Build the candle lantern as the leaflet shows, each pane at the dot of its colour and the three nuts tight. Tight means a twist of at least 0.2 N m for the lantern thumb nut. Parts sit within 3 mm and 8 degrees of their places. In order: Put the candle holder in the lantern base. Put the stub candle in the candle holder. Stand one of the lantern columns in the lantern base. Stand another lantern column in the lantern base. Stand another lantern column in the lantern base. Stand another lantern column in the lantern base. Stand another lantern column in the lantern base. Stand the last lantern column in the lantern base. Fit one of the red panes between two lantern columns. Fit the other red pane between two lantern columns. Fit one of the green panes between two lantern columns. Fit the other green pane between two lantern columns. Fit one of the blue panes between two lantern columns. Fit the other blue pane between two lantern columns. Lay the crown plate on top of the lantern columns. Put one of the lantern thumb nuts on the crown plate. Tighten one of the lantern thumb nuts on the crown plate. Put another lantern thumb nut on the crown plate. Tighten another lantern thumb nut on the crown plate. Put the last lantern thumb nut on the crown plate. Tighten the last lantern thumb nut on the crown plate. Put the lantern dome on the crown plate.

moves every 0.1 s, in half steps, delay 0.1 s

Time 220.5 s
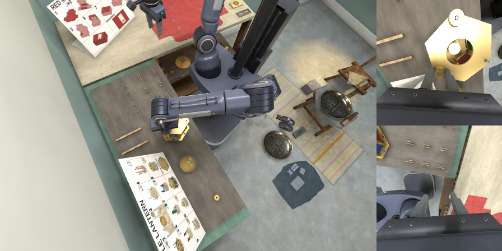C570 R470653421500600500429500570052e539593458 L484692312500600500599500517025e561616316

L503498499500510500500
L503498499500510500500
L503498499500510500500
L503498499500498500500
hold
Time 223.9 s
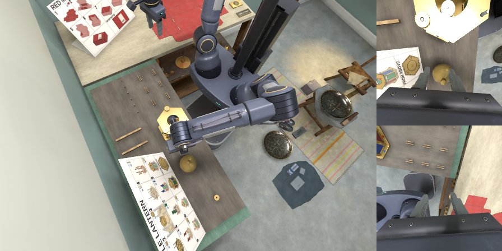C570 R470653420500600500429500570052e539593458 L503692289500600500593500536044e575613310

L561524430500462500500
L561526430500462500500
L561524430500462500500
L561524430498462499500
L559524429498462499500
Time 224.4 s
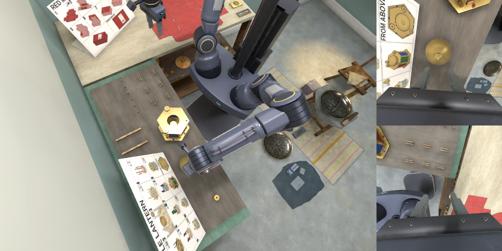C570 R470653420500600500429500570052e539593458 L519699271500600501575500566044e583613306

L558526431500464500500
L561526430500462500500
L561526430500462500500
L561526430500462500500
L557524432499464502500
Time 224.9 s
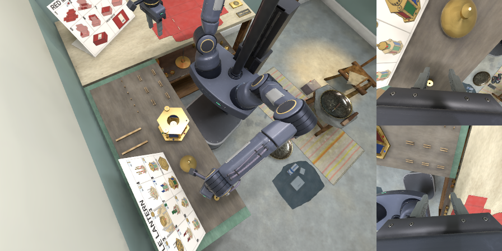C570 R470653420500600500429500570052e539593458 L534706252500600501549499587044e588617301

L554522437497468501500
L546518449498472499500
L533512464500480500500
L518506481500488500500
hold
